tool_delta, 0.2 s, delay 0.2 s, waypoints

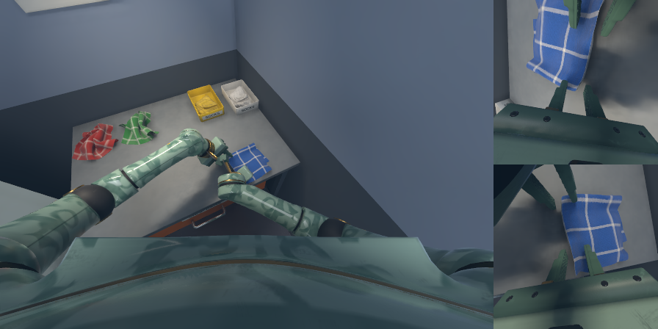R -28 604 296, 7 81 58, 77 -41 49, 32. L -87 605 380, 45 86 25, -72 52 -47, 32. Base. Head 0 60. Camera 1435, 0 87 50, 100 0 0

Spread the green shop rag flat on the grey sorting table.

R506465487522499511500 L500532481473500499500 B500500501 E499500
